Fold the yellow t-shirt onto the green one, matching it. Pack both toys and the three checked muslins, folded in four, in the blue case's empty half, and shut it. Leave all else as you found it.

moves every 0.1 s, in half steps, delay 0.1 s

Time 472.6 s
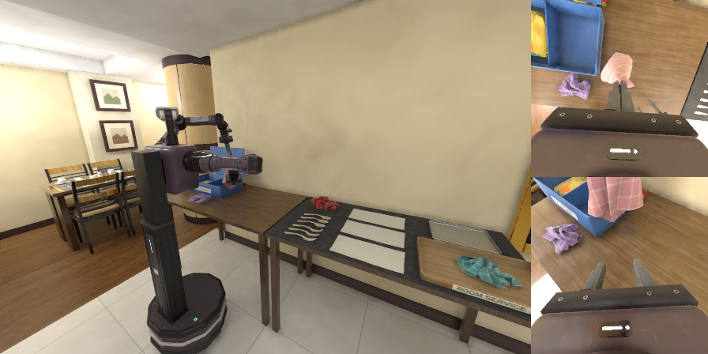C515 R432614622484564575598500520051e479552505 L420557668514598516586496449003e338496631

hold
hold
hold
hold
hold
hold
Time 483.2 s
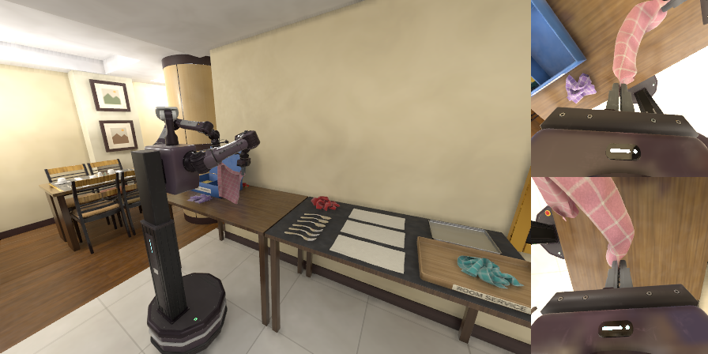C515 R453596625490598516551492586002e472519541 L406576630509600503532501405003e324496636

R514480474492470483500e473454506 L483524461498514502500
R514480474492470483500e477464507 L483524461497514504500
R514482474490472485500e481472506 L485526462500516502500
R514482474490472485500e481476506 L485528460500516502500
R515480476492470483500e476468501 L485526460497514504500
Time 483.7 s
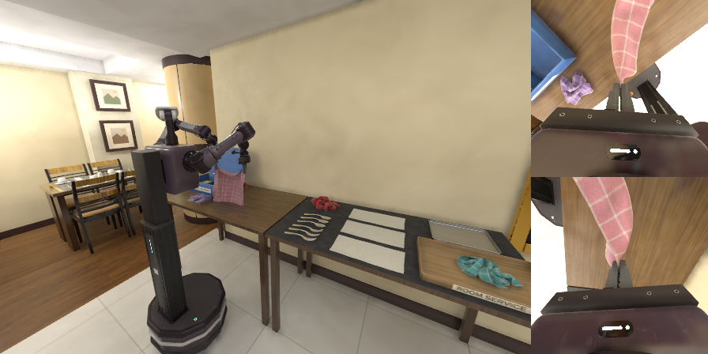C515 R457591618502600506524494597002e466509540 L402584619507600502517501402003e326498638

R514480474492470483500e472462498 L483524459497514504500
R514480474492470485500e474468498 L483524461500514502500
R513482476492472485500 L485524464500514502500
R508488485495484491500 L489516476
hold
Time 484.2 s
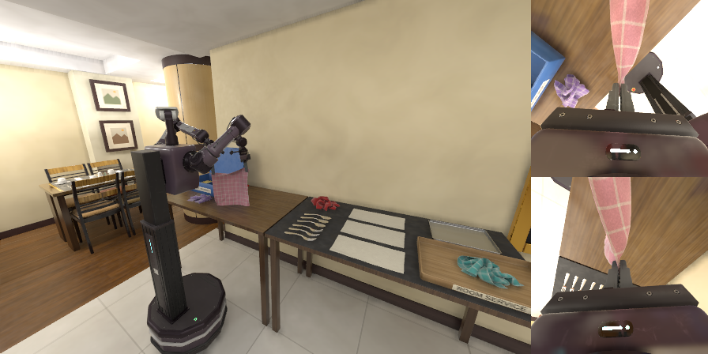C515 R461586611515599501497499600002e461502538 L398591609504600500504500400003e329499638

hold
hold
hold
hold
hold
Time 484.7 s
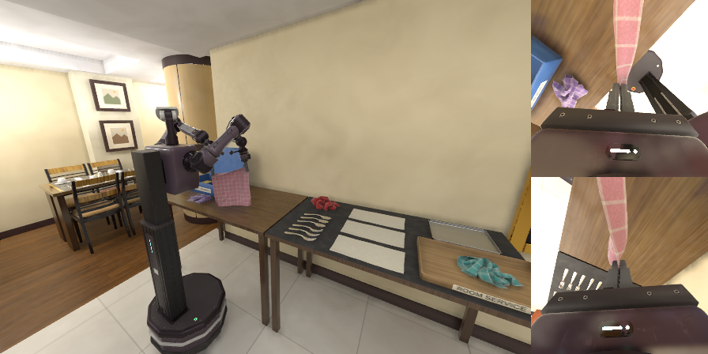C515 R462586611515599501496500600002e461502538 L398591609504600500505500400003e329499638

R496498499
hold
hold
hold
hold
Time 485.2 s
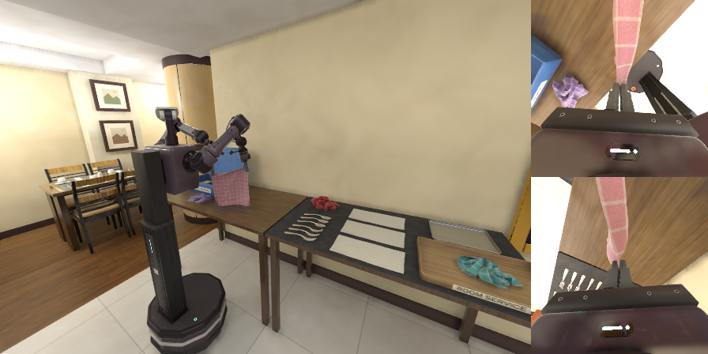C515 R461586612515599501496500600002e461502538 L398591609504600500505500400003e329499638

hold
hold
hold
hold
hold
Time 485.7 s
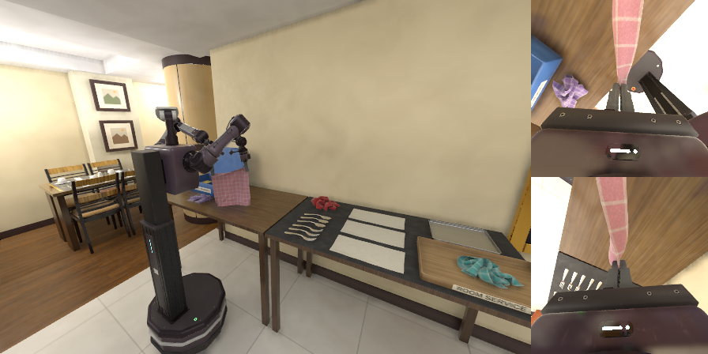C515 R461586611515599501496500600002e461502538 L398591609504600500505500400003e329499638

hold
hold
hold
hold
hold
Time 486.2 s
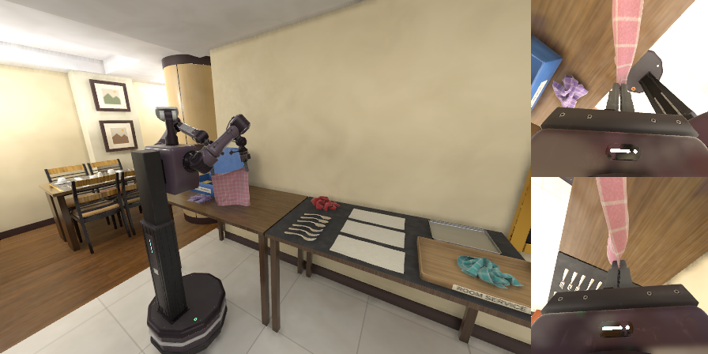C515 R461586611515599501496500600002e461502538 L398591609504600500505500400003e329499638

hold
hold
hold
hold
hold
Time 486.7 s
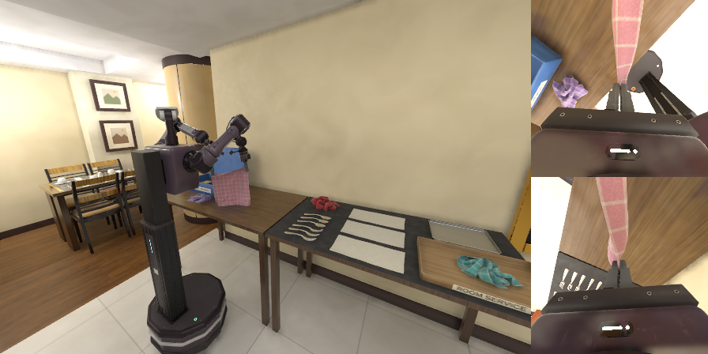C515 R461586611515599501496500600002e461502538 L398591609504600500505500400003e329499638

hold
hold
hold
hold
hold
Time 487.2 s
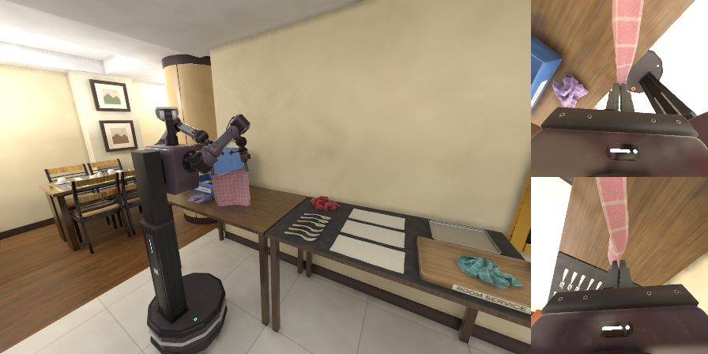C515 R461586611515599501496500600002e461502538 L398591609504600500505500400003e329499638

hold
hold
hold
R497516510502498498500 L497516510502500500500e506500499
R495534522504498499500 L497534522504500501500
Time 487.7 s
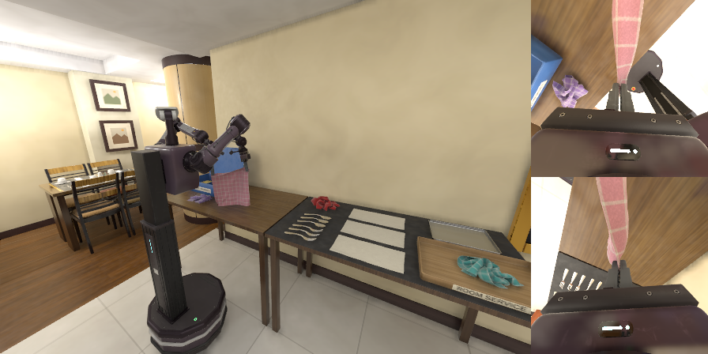C515 R461588612516599502496499600002e461502539 L398593610503600501505500400003e329499638

R496540526504500501500 L496540526504500499500
R496540526504500501500 L498540526504500499500
R497538524506500499500 L496540526506500501500
R496536526 L495538524506500501500
R496534528504500501500 L495536525
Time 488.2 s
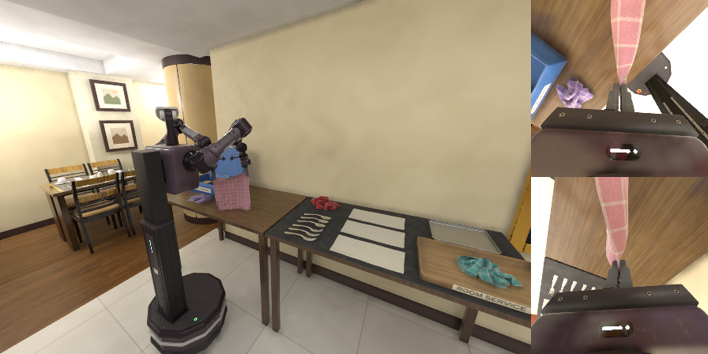C515 R461599620516599505496495600002e463507546 L398604617503600505505505400003e333503641

R494532531504500501500 L495534534504500499500
R495532536 L495532538e505510507
R495532536504498501500e505534537 L495530536502500500500
R495532536 L495530534504500501500
R495532534504500501500 L498532532
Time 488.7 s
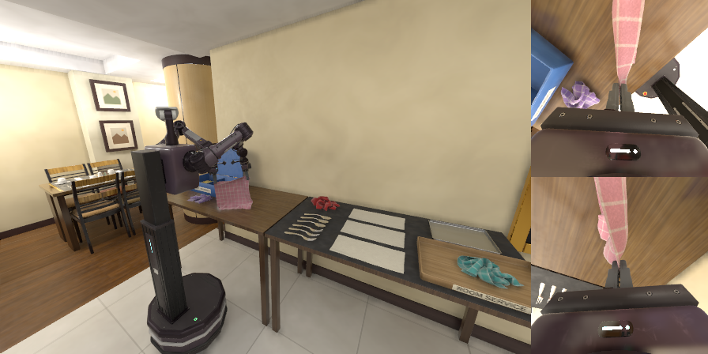C515 R460609630515599508496493600002e464514555 L397614627503600508505508400003e334507643

R495530534504500499500 L497532534502500498500
R495530534504500499500 L495532536504500499500
R495530536 L493532535
R497532536504500501500e495536536 L495532534502500500500
R497532534e500542530 L497532534504500501500
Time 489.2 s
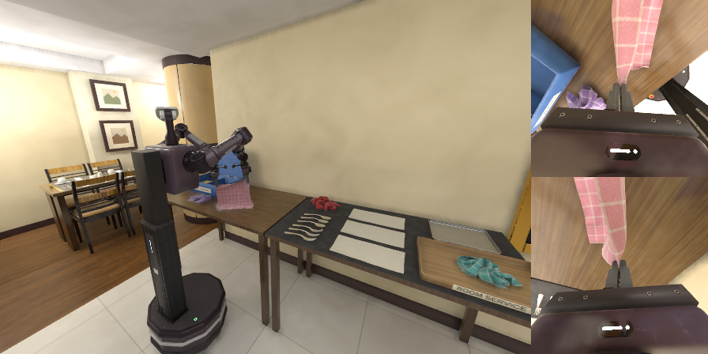C515 R460618640515598511496490599002e462521564 L397623637503599510505510401003e335512647

R498532532504500501500 L497532534
R497530534504500499500 L497530534504500499500
R495530534504500499500 L495530534
R493530533 L495530534504500501500e499538520
R496530532504498501500 L496530532e502538518
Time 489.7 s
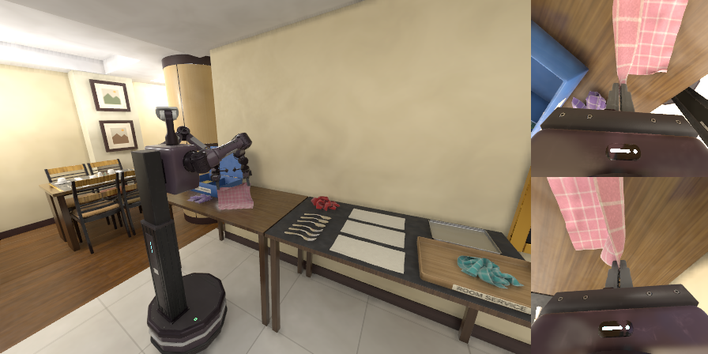C515 R460627650515598513496487599002e459529573 L396632647503599513504513401003e336519651

R497518520 L497518520
hold
hold
R499496496
hold
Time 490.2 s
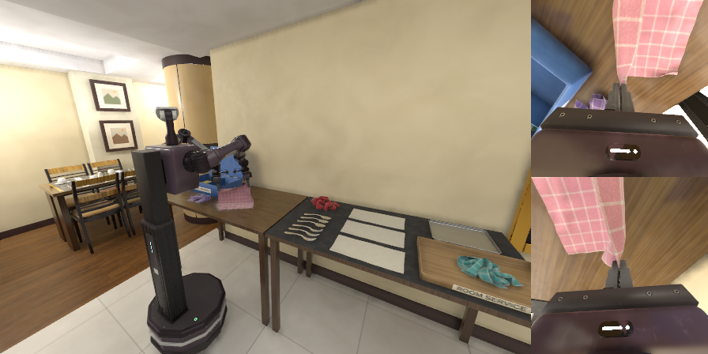C515 R459630653515598515495486599002e458531574 L396635650503599514505514401003e336521652

hold
R500500500 L500500500
R502500498 L502500498
hold
hold
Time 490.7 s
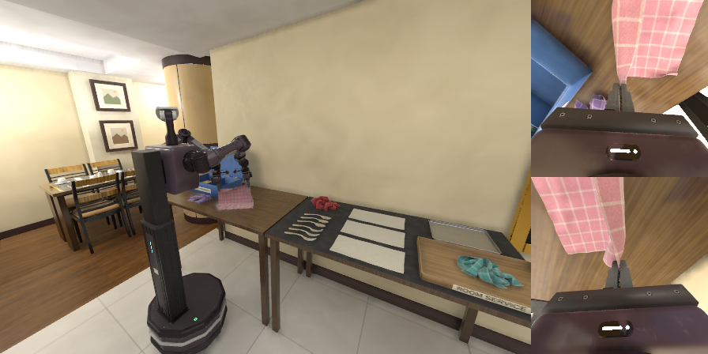C515 R460630653515598514495486599002e458531575 L397635650503599514505514401003e336521651

hold
hold
R499500496 L499500496
R501510480 L500508482498500500500
R505520464 L504516468494500499500
R508524457 L505518462494500499500
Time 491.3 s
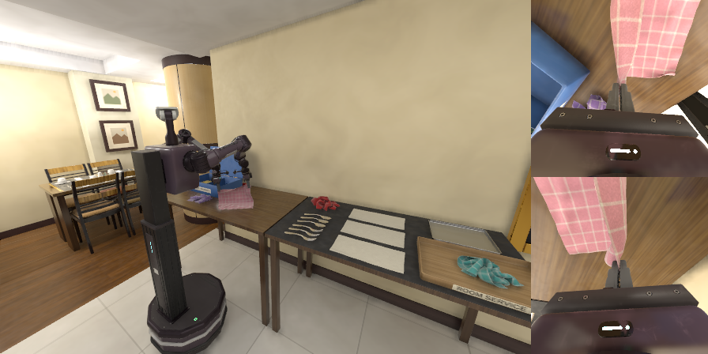C515 R460632649515598514495486599002e461532572 L397637647503599512505511401003e337523652

R508524455 L505518462494500499500
R508526455504500501500 L503522460494500499500
R506530454508500501500 L504524458492500499500
R504530452510500499500e536526456 L504524456492502499500
R506530452510500499500e539540451 L504526458494500499500
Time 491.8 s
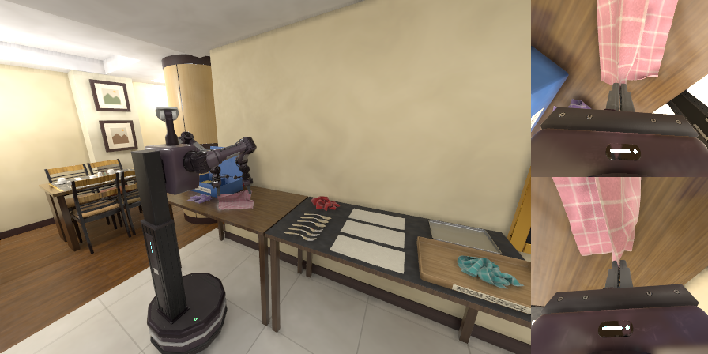C515 R462641637515597519496481598002e470535561 L399643636504600505504505400003e341528652

R506536458510500501500e535546452 L503530464494500499500
R505540464510500501500e525540461 L502532470
R503540466508500501500 L500534474496500499500
R503538466508500499500 L499534476496500499500
R502534474510500499500e514532468 L499530480496500499500e519522496
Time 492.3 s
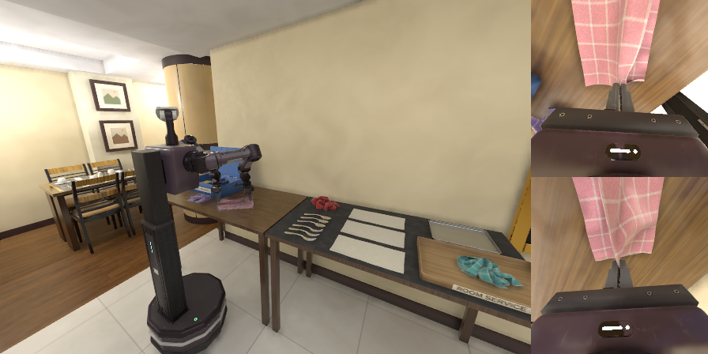C515 R464652626515595527496473596002e477544549 L400653627504600501504500400003e346535652

R498530482510500501500e514540468 L498526486
R498530486510500501500 L499524490
R500526488510500499500 L499522492
R499514492 L497512495
hold
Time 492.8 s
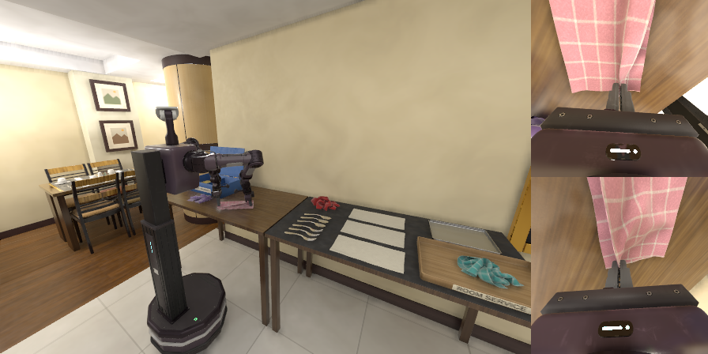C515 R465659623514593535496466594002e479551542 L400659625504600500504500400003e349539652

hold
L498500500
R498498500
hold
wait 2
R498502500 L496504499
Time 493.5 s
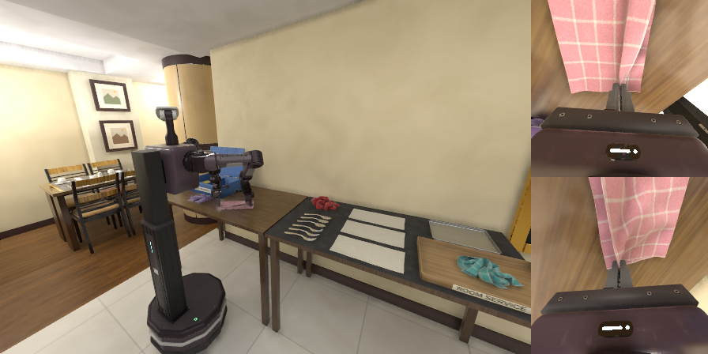C515 R465659623514593534496466594002e479551542 L400659625504600500504500400003e349539652

R500506500 L496510499e495520505
R502510500 L498514500e497530506
R502508502 L498514502e495524505
R500504502 L496508501e495514503
hold
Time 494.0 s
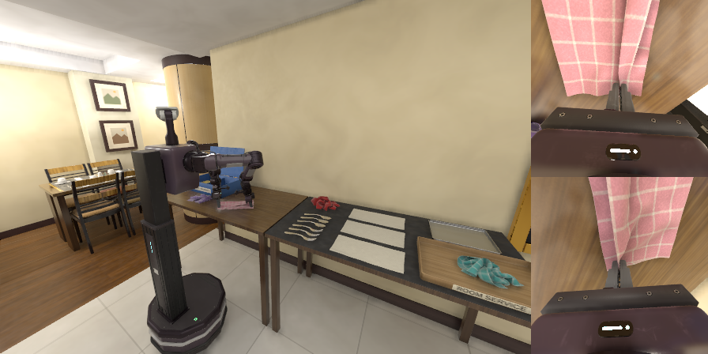C515 R465662623514593534496466594002e479553542 L400663625504600500504499400003e348544653

hold
hold
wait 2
R498498500500500500510 L498500500500500500509
hold
hold
